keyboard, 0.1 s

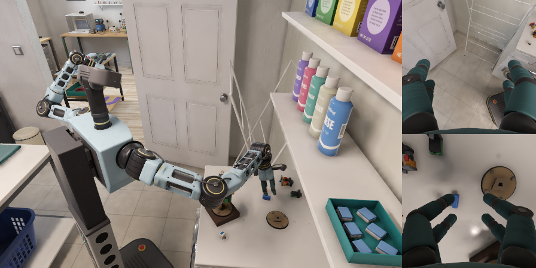R 308 846 842, 30 95 -5, -17 0 -99, 41, tips 19 -29 131, 19 29 131, -19 29 131, -19 -29 131. L -487 501 1351, 67 67 32, 42 2 -91, 112, tips 19 66 131, 19 -66 131, -19 -66 131, -19 66 131. Base. Camera 958, -1 54 84, 100 1 0

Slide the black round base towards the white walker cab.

R> d3 f5 s11 e1
